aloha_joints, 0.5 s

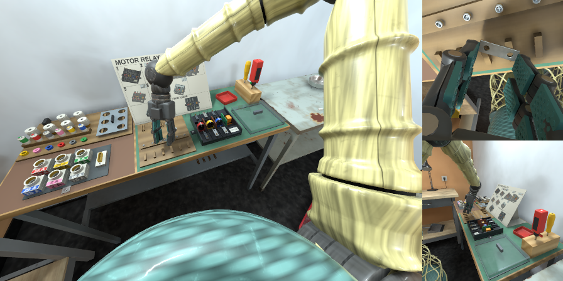R joints 134 17 52 112 -29 -60 81, 543 79 72, -34 15 -93, -40 -92 -1, 41. Torso joints 434. Camera 127 -18 481, 66 -15 -74, -22 -98 0
[2.333, 0.294, 0.909, 1.957, -0.502, -1.041, 1.415, 0.36, 0.434]

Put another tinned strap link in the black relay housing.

[2.431, 0.401, 0.791, 2.057, -0.475, -0.912, 1.649, 0.28, 0.435]
